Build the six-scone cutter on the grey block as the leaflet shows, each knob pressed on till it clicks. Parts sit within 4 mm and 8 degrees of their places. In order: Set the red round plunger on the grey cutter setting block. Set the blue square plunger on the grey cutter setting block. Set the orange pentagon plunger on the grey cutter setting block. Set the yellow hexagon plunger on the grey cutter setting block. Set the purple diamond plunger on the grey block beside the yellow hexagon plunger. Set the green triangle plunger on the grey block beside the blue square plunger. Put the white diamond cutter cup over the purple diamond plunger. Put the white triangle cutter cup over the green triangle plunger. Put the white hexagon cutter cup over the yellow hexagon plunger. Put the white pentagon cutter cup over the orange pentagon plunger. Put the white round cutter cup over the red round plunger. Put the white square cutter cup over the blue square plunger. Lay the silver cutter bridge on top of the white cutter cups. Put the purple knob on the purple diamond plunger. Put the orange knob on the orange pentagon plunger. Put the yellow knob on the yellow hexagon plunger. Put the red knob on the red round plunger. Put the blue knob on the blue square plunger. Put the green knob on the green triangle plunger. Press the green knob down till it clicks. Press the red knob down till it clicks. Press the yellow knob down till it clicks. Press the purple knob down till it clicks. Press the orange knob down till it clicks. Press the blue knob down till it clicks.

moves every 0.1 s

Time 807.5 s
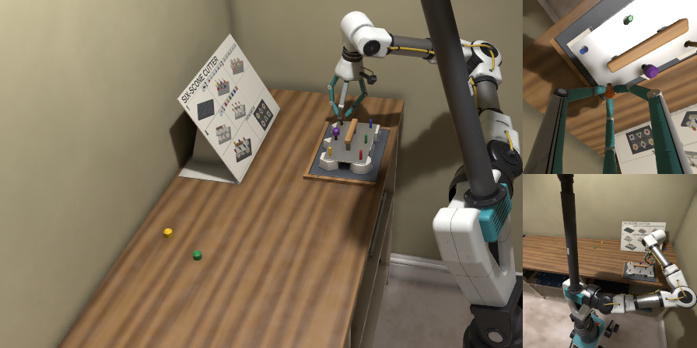C536 R543748661486599510403489477017t500485699i513507699m487508699e639708655

Rt500502499i497499499m503499499
R501498498t500499500i501500500m499500500
Rt500499500i501500500m499501500
Rt500498500i501501500m498501500
Rt500497500i502501500m498501500
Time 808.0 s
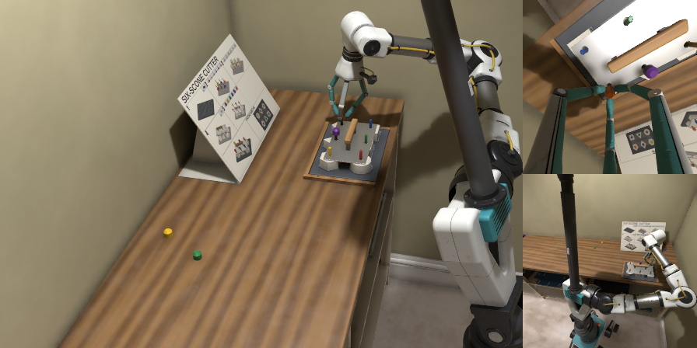C536 R543748661486599510403489477021t500483699i515508700m485509699e639708655

Rt500495500i505503500m496502500
Rm496502500
hold
Rt500499501
R500497498
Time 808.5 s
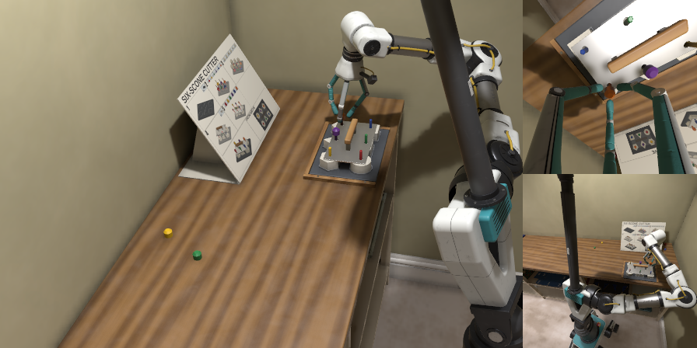C536 R543748661486599510403489477032t500478699i520511700m481511699e639708655

R501490498
R500482496e499492498
R492474489
R480472482
R466481476499500500500
